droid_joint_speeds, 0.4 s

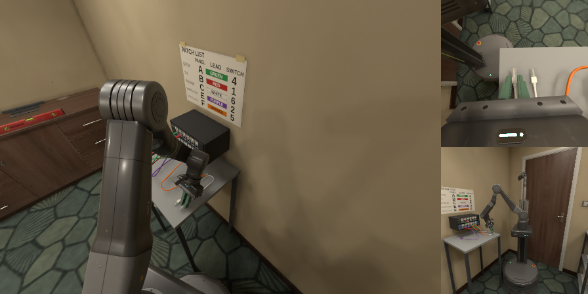R joints 75 52 90 17 65 21, 157 -370 31, 15 48 -86, 95 -30 0, 12. Torso joints 520. Base. Head -67 42. Camera -138 -81 718, 29 -69 -67, -92 -38 0

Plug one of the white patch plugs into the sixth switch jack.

[0.02, -0.48, 0.06, -0.01, 0.34, 0.09, 1.00, 0.000, 0.000, 0.000, 0.000, 0.00, 0.00]
